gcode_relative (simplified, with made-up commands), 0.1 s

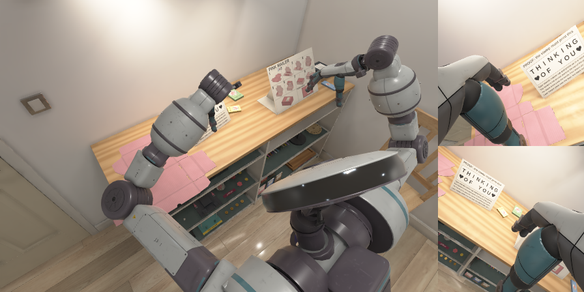R 418 -553 1244, 0 0 -100, 100 0 0, 119, tips 21 -14 152, 30 130 154, 6 130 155. L 684 -109 1200, 0 0 -100, -100 0 0, 119, tips 22 14 152, 30 -130 154, 6 -130 154. Base. Camera 102 300 1839, 50 -43 -75, -66 -75 -1

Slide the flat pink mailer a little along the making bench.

M100 (base) -5.3 15.6 -0.5
